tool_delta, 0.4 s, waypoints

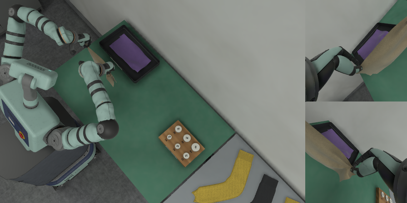R -209 1359 617, 0 100 0, 78 0 63, 0, tips 12 34 103, 14 45 104, 5 38 53. L -333 1359 771, 0 100 0, -78 0 -62, 0, tips 14 -33 103, 14 -44 104, 6 -38 53. Base. Camera 1555, 1 95 32, 100 -1 0

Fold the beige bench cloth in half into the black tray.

R496499500500500500500t502509497i501490496m500500500 L504501499500500500500t500489496i502511495m500500500 B500500500
